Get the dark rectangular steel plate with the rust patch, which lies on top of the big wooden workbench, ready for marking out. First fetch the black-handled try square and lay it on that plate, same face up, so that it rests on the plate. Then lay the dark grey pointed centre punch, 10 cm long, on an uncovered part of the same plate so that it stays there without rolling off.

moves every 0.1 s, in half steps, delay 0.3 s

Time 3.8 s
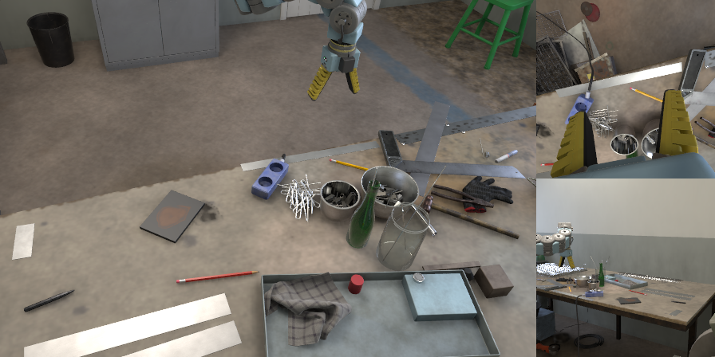C543 R553664510500600500593500536092e501607532

hold
R507502486500502500500
R520502464500504500496
R535502438500506500500
R545502419500508500497
R552502412498508501500
R555502408496508502500
R556502410496508500500
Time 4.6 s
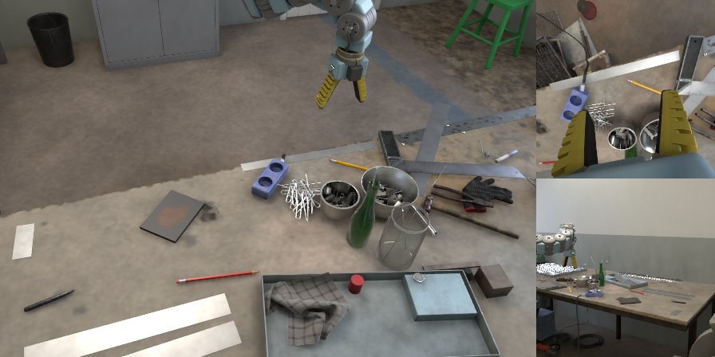C543 R558665500500600501595499532086e508608528

R554502415496508500500
R555502428496510502496e604500479
R562508446496510502500
R569516478496508502497
R576522523496508502500
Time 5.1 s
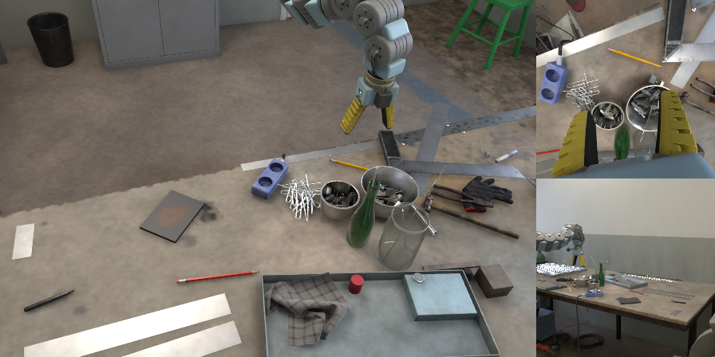C543 R573666476500600502597499525083e534608519

R573530552496508500500e536520535
R571532564497508499500e531518539
R568530567498510501496e530522537
R567528570498510501500e530526535
R561534576500508500497e521530537
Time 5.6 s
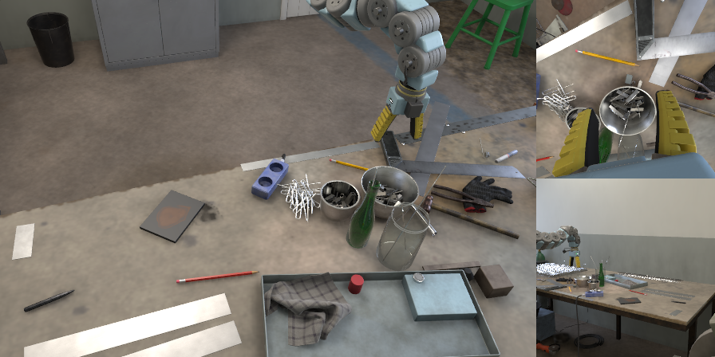C543 R592672479500600501599500517079e555610521

R550540581502508499500e514526540
R536546578499508498497
R514558576499510498500
R492564566502508499497
R487556542502506499500
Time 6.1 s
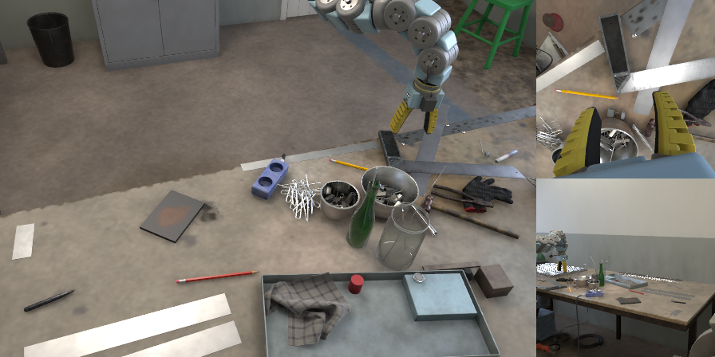C543 R608682499499600500600501508071e562617532

R490540519499504498500e481522512
R493520505
hold
R502498499
hold
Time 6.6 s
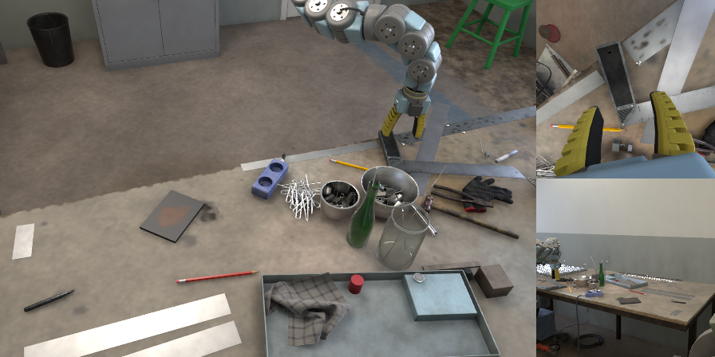C543 R607696512499600500600501502068e557627538

hold
R496522495
R491544493500502500500
R489560494
R488564492
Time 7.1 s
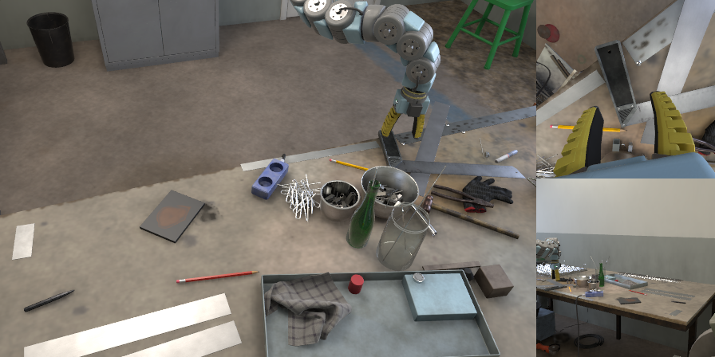C543 R607696512500600500600500502068e556627538

R493552494
R497536499500500500500
R498524501
R499514498
R501506497
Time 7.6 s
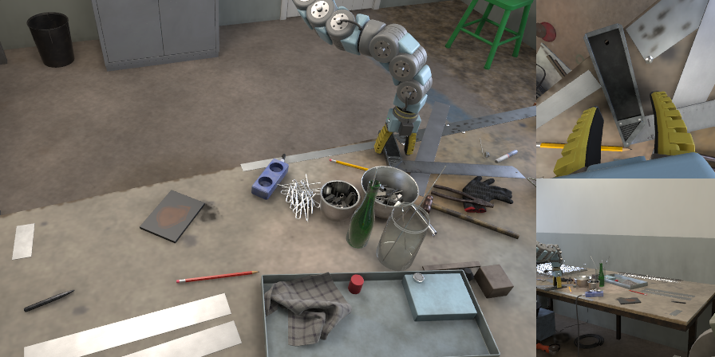C543 R605711510500600501600500501068e558634541

R499506498498500501460
R499504498500500500490
R499506498500500500490
R497506499500500500490
R497506499500500500490
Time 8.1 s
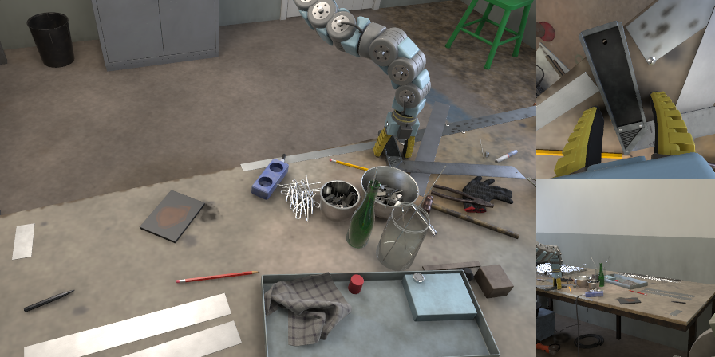C543 R605713510500600500600500501064e559636542

R497508499500500500490
R500508500500500500490
R500508500500500500490
R498508501500500500490
R498508501500500500490
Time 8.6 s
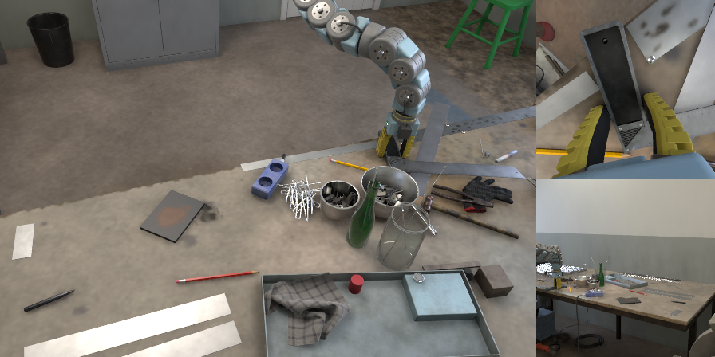C543 R605713510500600500600500501047e559636542

R498508501500500500490
R498508501500500500490
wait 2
R498482501
R498454501
R502422495500492500500
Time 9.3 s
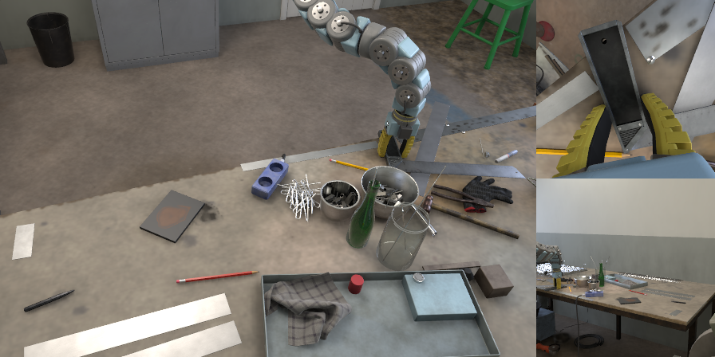C543 R605713510500600500600500501043e559636542

R502402488502482499500
R499404466501474497500e492438464
R489416442502470499500
R469442429502470499500
R444468426499470498500
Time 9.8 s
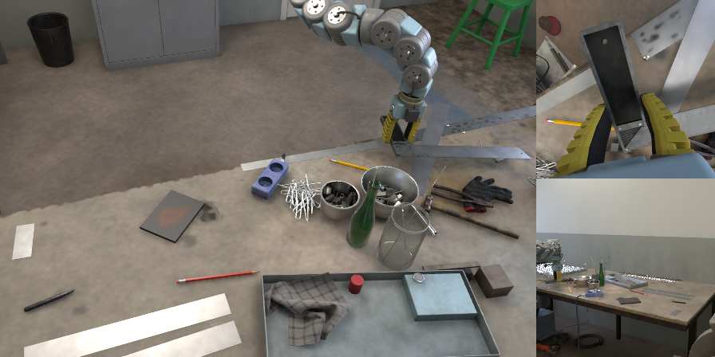C543 R604696509499600500599501512043e556629538

R420488431499470498500
R415494435499470498500
R412496439499470498500
R411496446499470498500
R408494449499468498500
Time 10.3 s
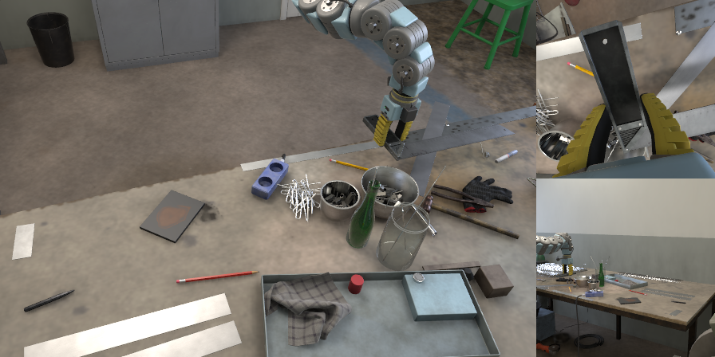C543 R590685490500600501591500541043e550619529

R406496454500470500500
R403496458500470500500e440490490
R402498460499470498500e441490487
R400498461499470498500e443490489
R401496465500470500500
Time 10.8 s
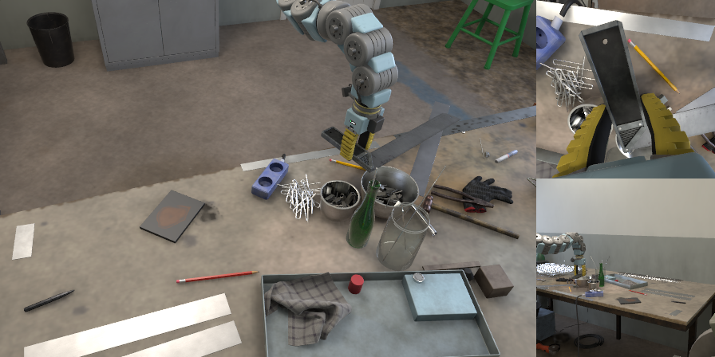C543 R565684476499600500574500567043e534618523

R403494464499468498500
R400496467501470497500
R396496473502470499500
R397496475500470500500
R397496481500470500500
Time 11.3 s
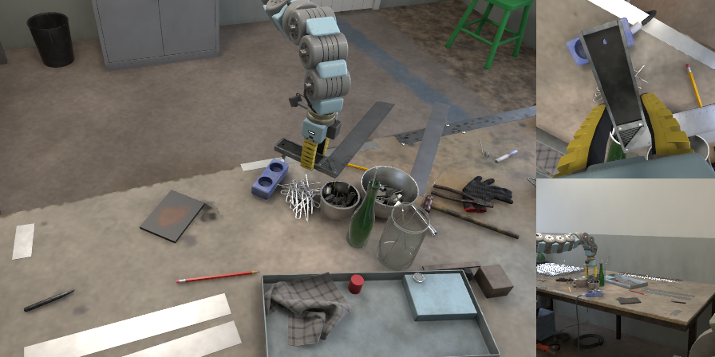C543 R537684466500600500550500587043e519616520

R397496486502468499500
R394496489502468499500
R393496492500470500500e453490496
R393496498500470500500e453490496
R401496501502472499500
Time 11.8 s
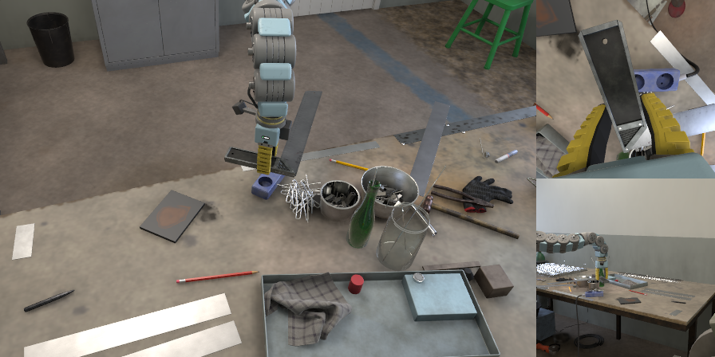C543 R508684460500600500520500598043e505615517

R417496504502478499500
R442496500502484499500
R472498501503490501500
R491496499
hold
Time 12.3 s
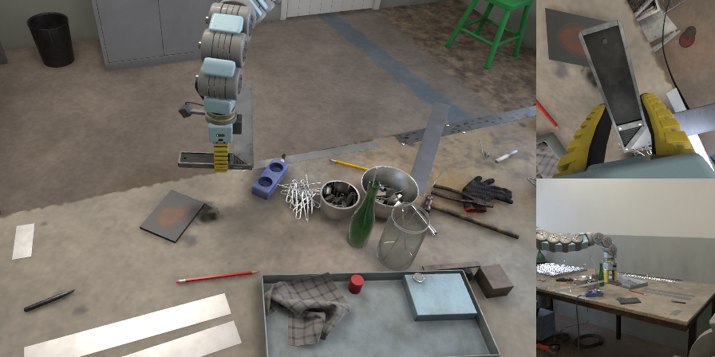C543 R482683460500600499494501600043e492613517

hold
hold
B506500496
B517500488
B529500480
R500496496504500498500 B540501472
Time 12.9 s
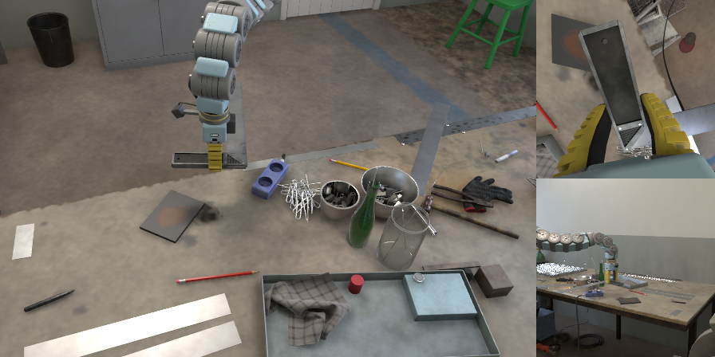C543 R479683460500600500491500600043e490613516

R501496497 B549502466
B556503461
B561505458
B564507456
B564509456
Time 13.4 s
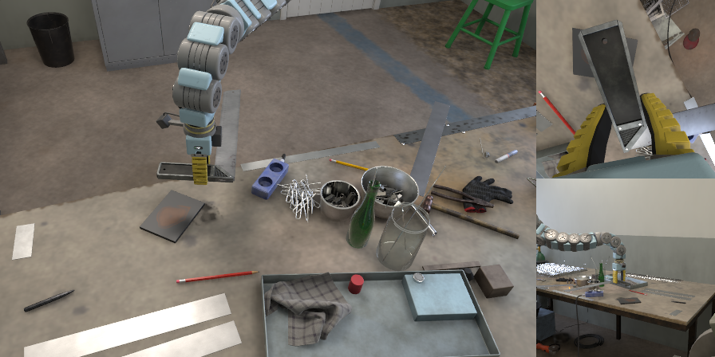C543 R471683447500600500500500600043e487613501

B560511457
B554513460
B547513465
B539511472
B529508479
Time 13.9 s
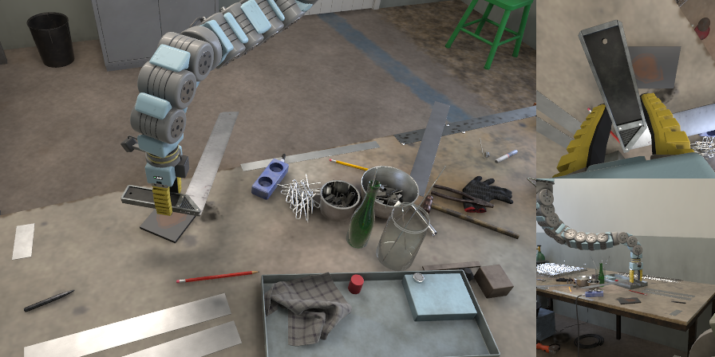C543 R456683423500600500516500599043e481613474

B518506487
B507503494
hold
hold
hold
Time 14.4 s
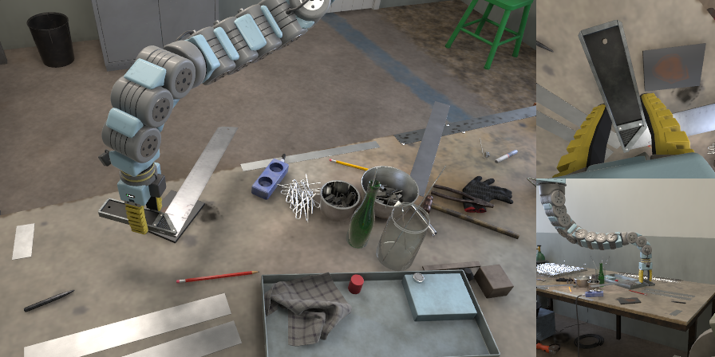C543 R448683411500600500526500597043e477613460

hold
hold
R494518496
R486544493502498499500
R488566492
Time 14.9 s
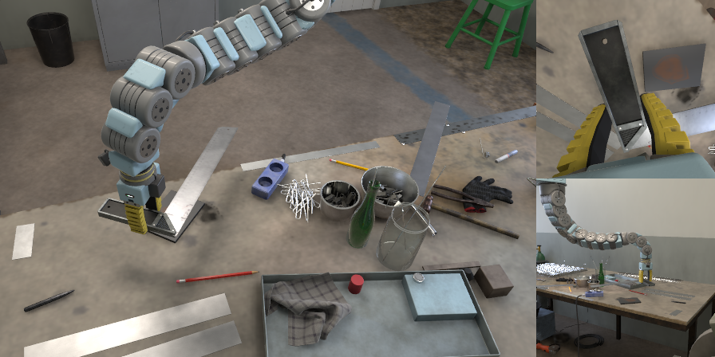C543 R448683412500600500526500596043e477613460

R488578492500498500500
R494580496502498499500
R497572499503498501500
R499550498
R501534502
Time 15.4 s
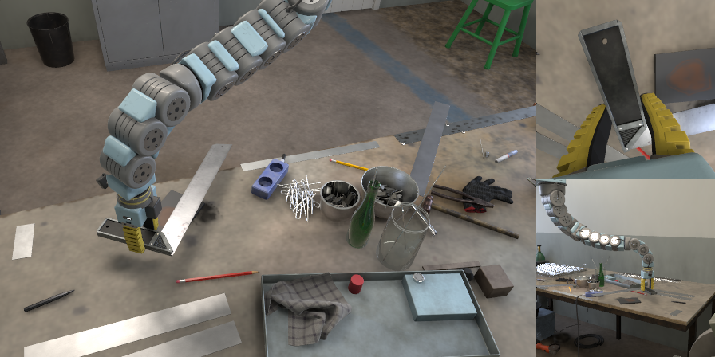C543 R445699410501600500525500597043e478617453

R499522503
R499516498
R498508496
R502504499498500501500
R501502502
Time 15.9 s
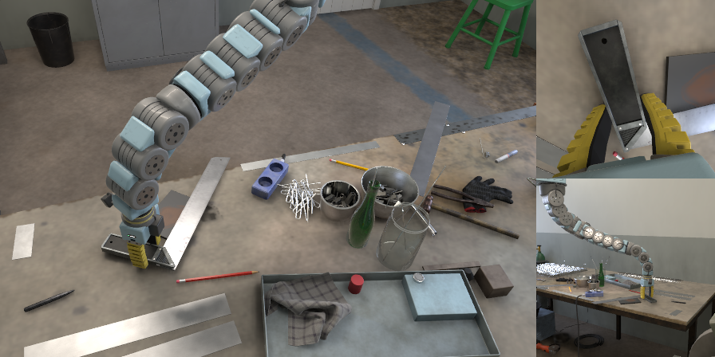C543 R445711410500600501524499597043e478621448

hold
R499500498498500501519
hold
hold
hold
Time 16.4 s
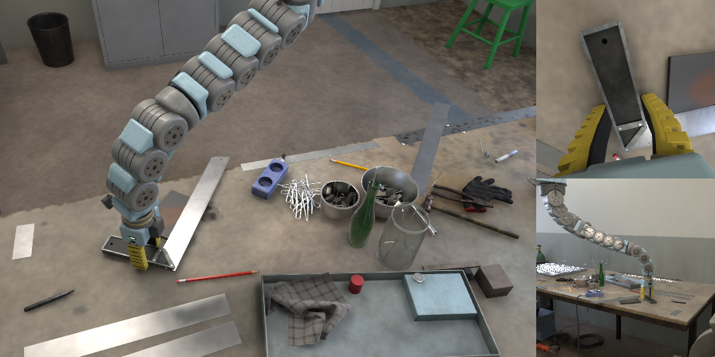C543 R445712410500600501524499597043e478621447

R500496500
R500476500e506490504
R500454500500504500500e509480507
R499444498500520500500e513464499
R498446501500538500500e514450486
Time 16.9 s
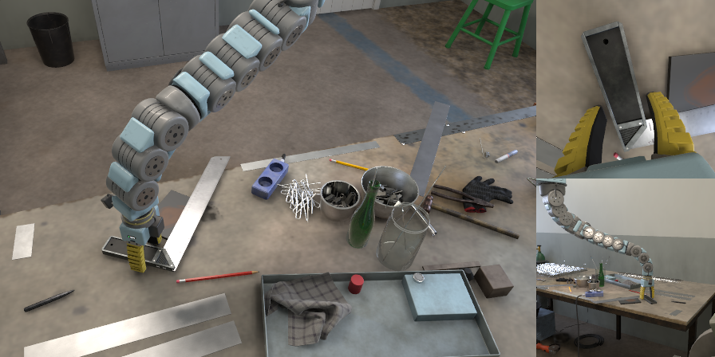C543 R444711410500600501524499597060e478621448

R502458499500540500500e514452481
R502472499502532499500e508462482
R501486502502518499500
hold
hold
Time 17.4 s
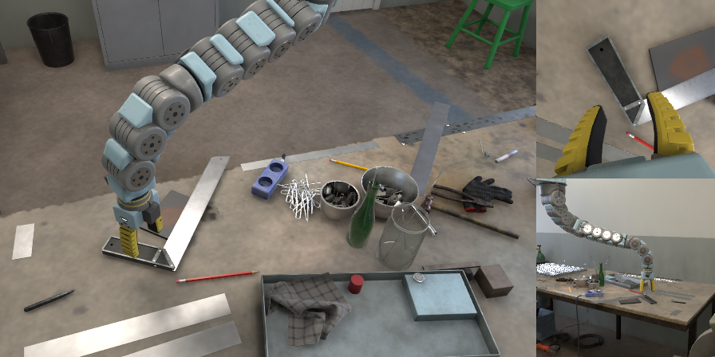C543 R444698409500600499547501588060e482611447

hold
R499500498
hold
B501501498
B507503493
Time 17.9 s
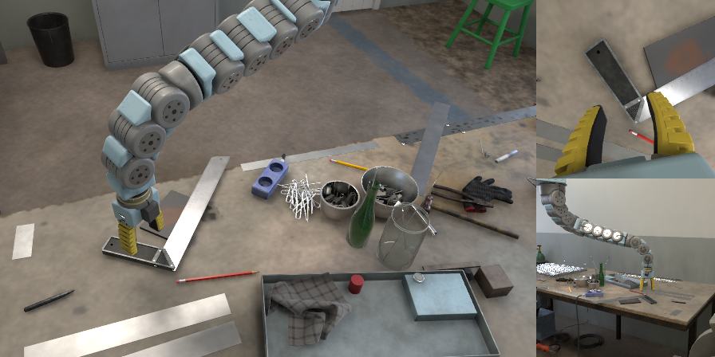C543 R444697410500600500552500586060e482609446

B516505486
B524509478
B531513470
B539516464
B545519458
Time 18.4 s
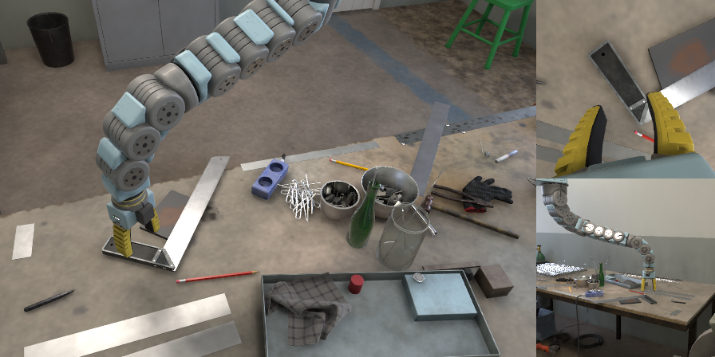C543 R441697408500600500554500584060e481609443

B550524453
B553528449
B555531446
B556535444
B556539443
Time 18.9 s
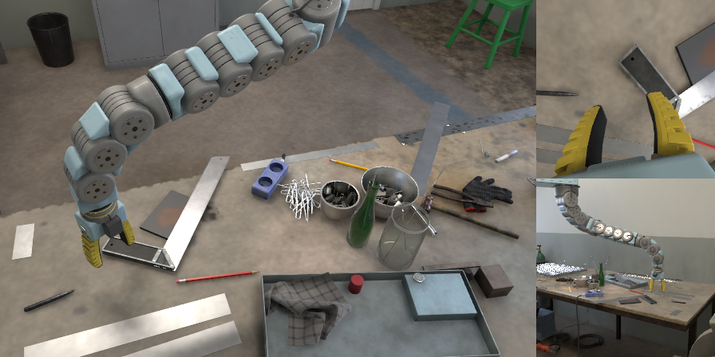C543 R428697399500600500567500575060e473609430

B555541442
B551542443
B546542446
B542542449
B537540454
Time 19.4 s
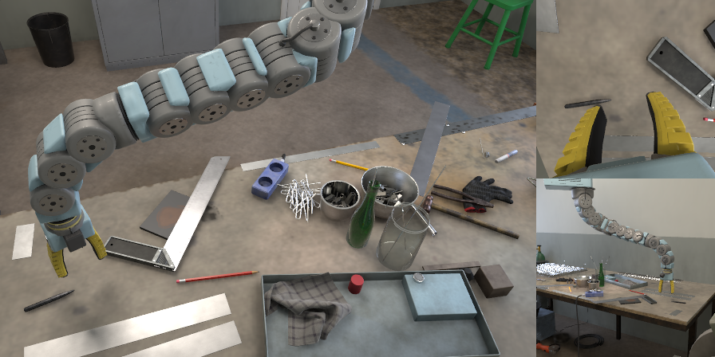C543 R414697392500600500581500558060e464609412

B532536459
B526532464
B520527471
B514520478
B509513485
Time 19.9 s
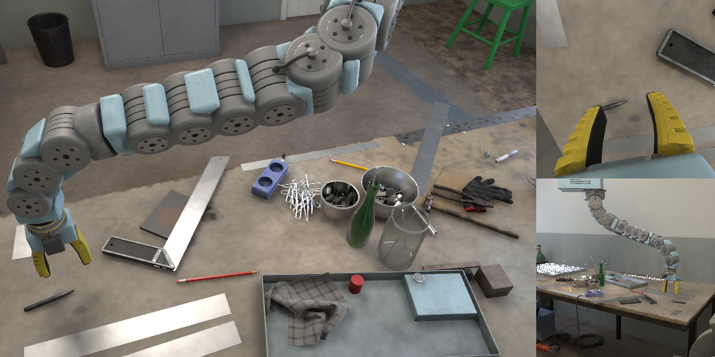C543 R408697390500600500590500543060e459609401

B504506493
hold
hold
hold
hold
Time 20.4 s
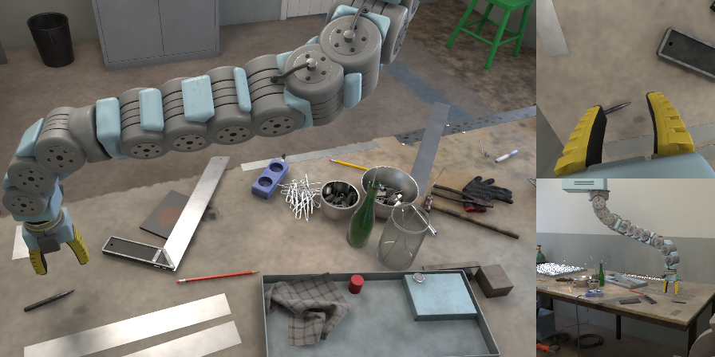C543 R407697391500600500593500537060e459609398

hold
R501502497500518500495
R501506493500540500490
R502508488500556500500
R504510490502566499494
R504510490500572500500
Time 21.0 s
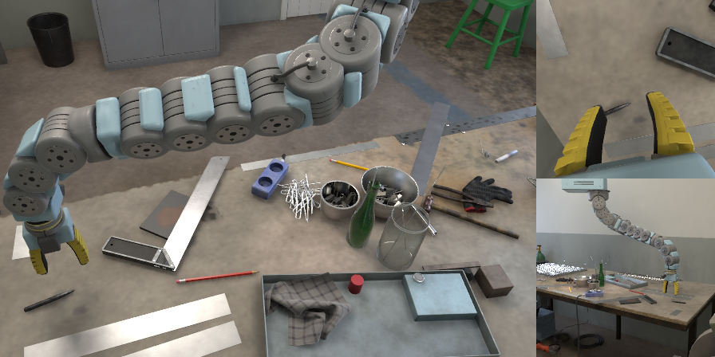C543 R407698391500600500595500532057e458608397

R501508487501572502494
R506510489502572499500
R504510488500572500494
R499508487500572500500
R501508487500568500494
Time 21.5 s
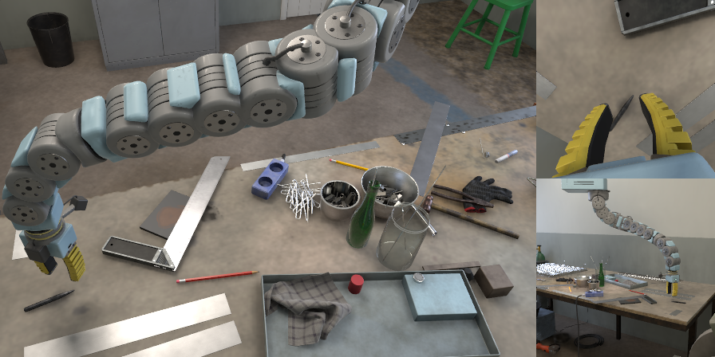C543 R408700388500600500596500471041e456604393

R502508488500556500500
R501506493500542500500
R501502497500522500500
R501500497
hold
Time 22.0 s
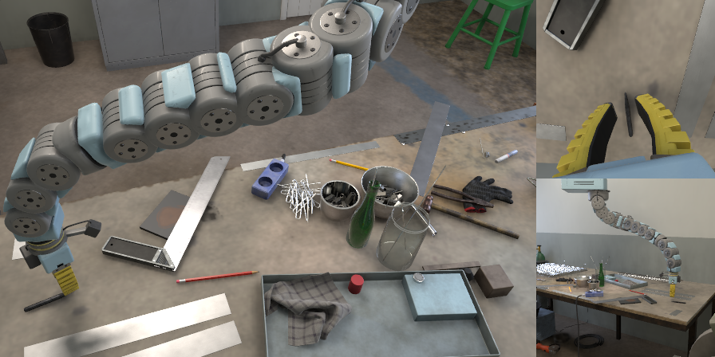C543 R409703384501600500560500420031e455605391

R500500500500500500500
hold
R500504500500500500495
R496522502
R494542502501500502492
R498546505
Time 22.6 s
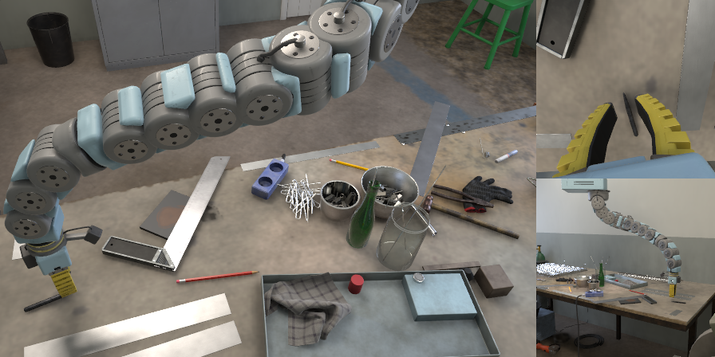C543 R409703384501600500551500414031e455605391

R501536502498500501494
R497524499
R501518502
R503510501
hold
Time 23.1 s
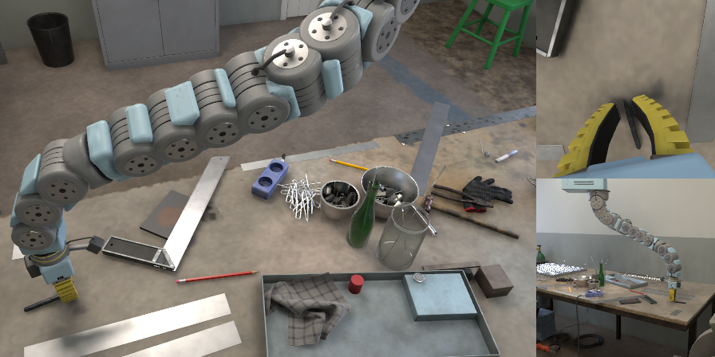C543 R408711384500600500551500414019e455616395

R500504500500500500490
R500504500500500500490
R500504500500500500489
hold
hold
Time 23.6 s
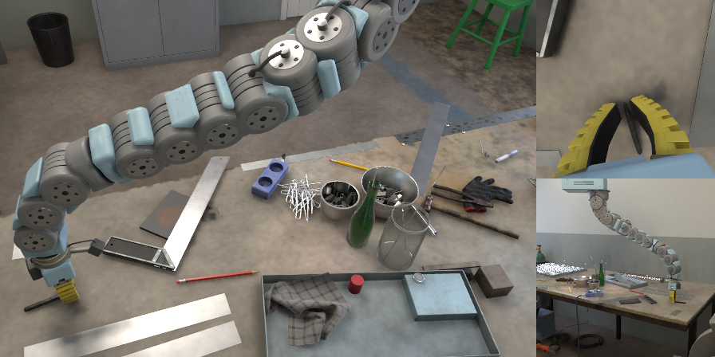C543 R408713384500600500551500414011e455618396

hold
hold
hold
R496504523500488500500
R491504547500474500500
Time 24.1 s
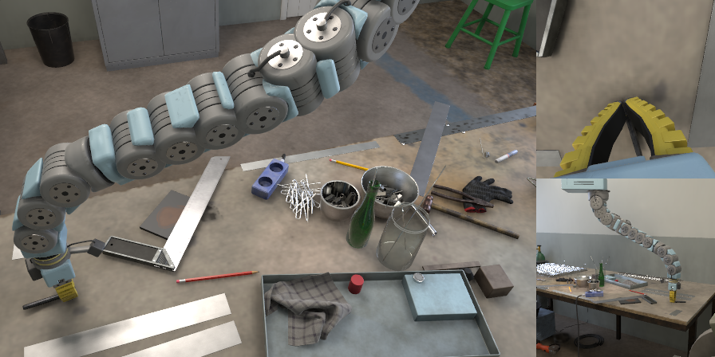C543 R408713384500600500551500414000e455618396

R490506565500468500500
R489506569500464500500
R491508568501462497500
R490508567502462499500
R492506566502462499500
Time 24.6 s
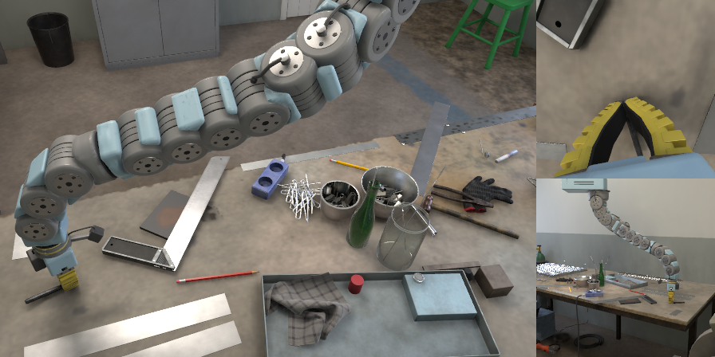C543 R406713392499600499564500423000e456622403

R496506564500462500500
R493506561499462498500
R496506558501462497500
R497506555502460499500
R499506555500460500500
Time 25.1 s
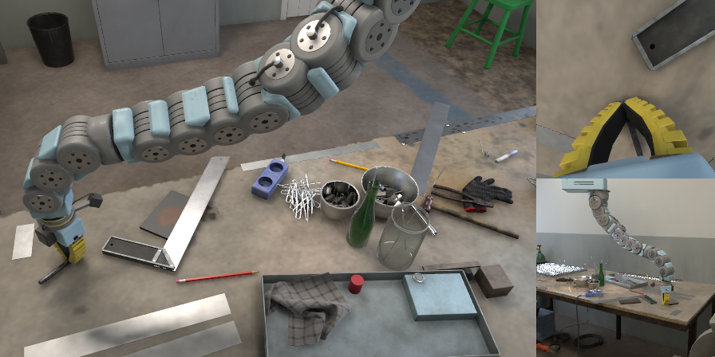C543 R403713408500600500587500451000e456628418

R500506552500462500500
R501506549502462499500
R504508548502462499500
R504508548500462500500
R507506545500462500500
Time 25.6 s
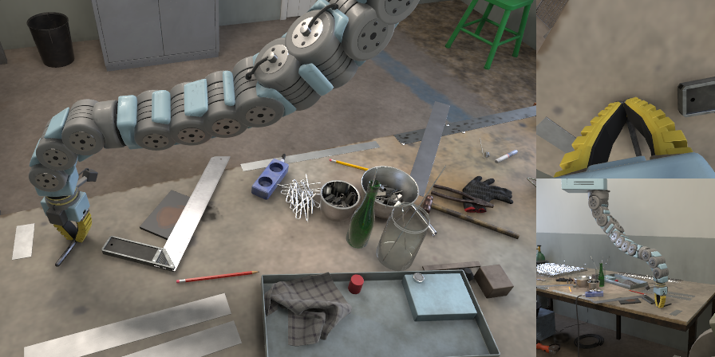C543 R401713422500600499599500485000e455630428

R506506541502462499500
R507506538502462499500
R508506536502460499500
R510506535500460500500
R511506532500462500500
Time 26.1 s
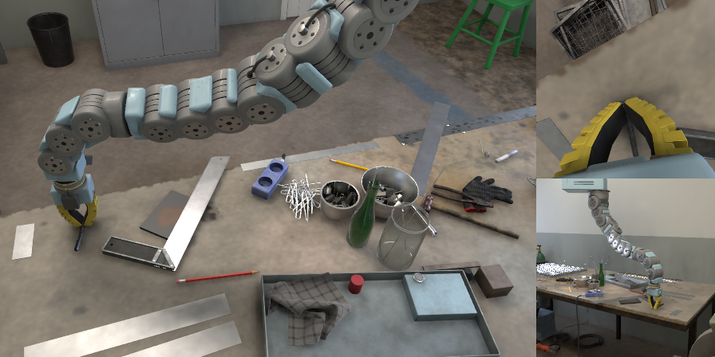C543 R402713433500600499598500521000e457632436

R515508531502462499500
R518508527502462499500
R518506523500462500500
R520506522500462500500
R519506520502460499500
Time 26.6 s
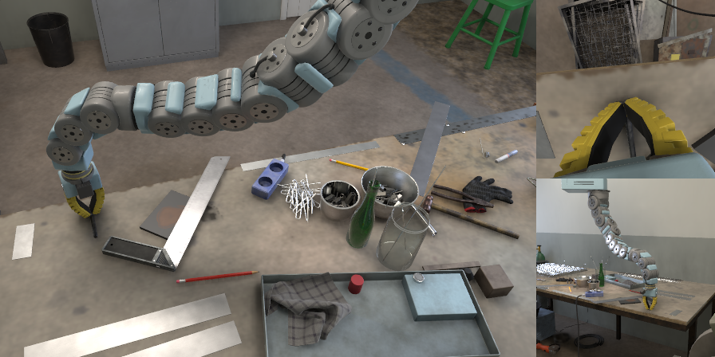C543 R404713441500600499584500554000e460634443

R520506518502460499500
R523506514500462500500
R527508513500464500500
R536508509499472498500
R545506505501484497500
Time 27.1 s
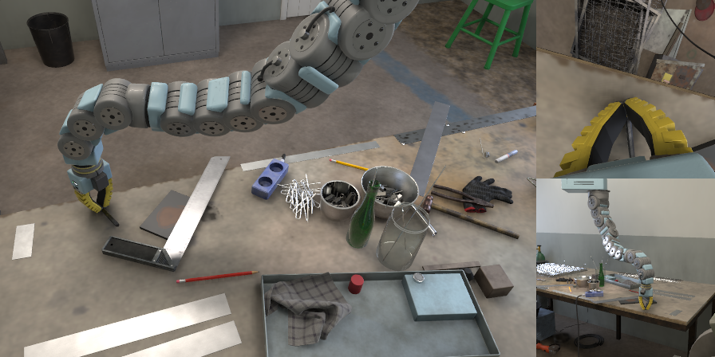C543 R408713446500600500559500581000e465637448

R548508496502492499500
R540506488
R535508486
R531506487499500498511
R523504493
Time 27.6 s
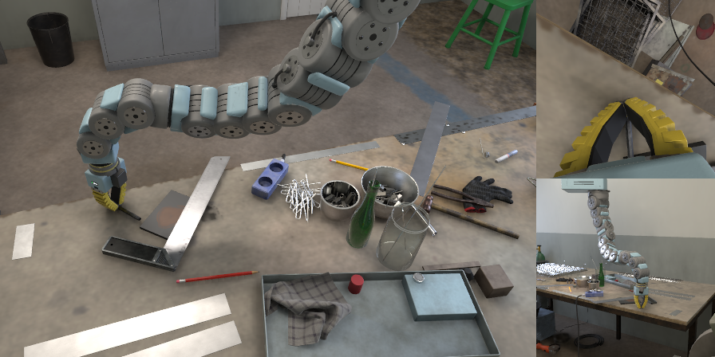C543 R418713447499600500541500591000e475642452

R508500499499500498511
R502498499
R503496497
R517496493
R530498488
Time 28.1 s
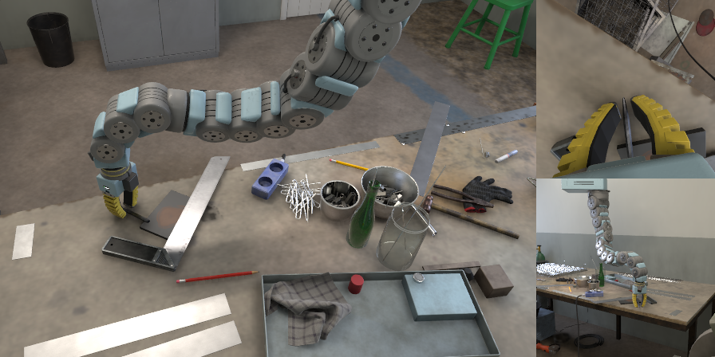C543 R424713444500600500541500591020e480645453

R540502486
R533502486
R518500491
hold
hold
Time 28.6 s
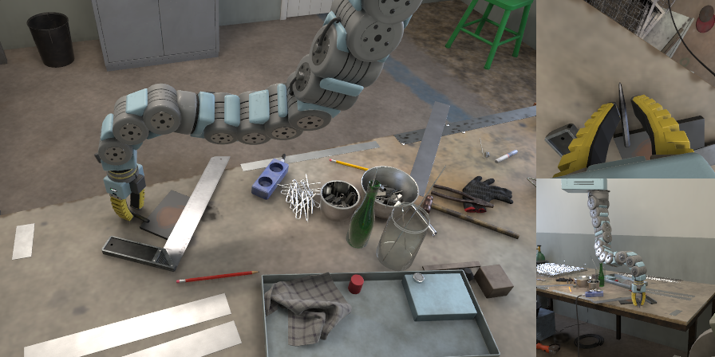C543 R430713442500600500541500591021e485647454

hold
hold
hold
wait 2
R501502497500510500500
R501502493500520500500
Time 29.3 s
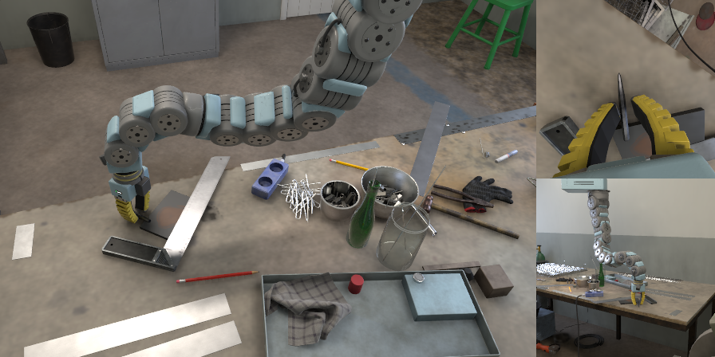C543 R432713441500600500541500591021e487647453

R501502491500522500500
R501502493500520500500
R501502497500514500500
hold
hold
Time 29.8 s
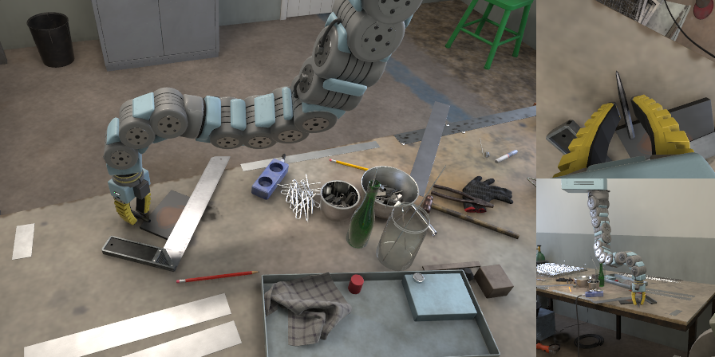C543 R432713439500600500553500585021e487648452

R500500500500500500486
hold
hold
hold
hold
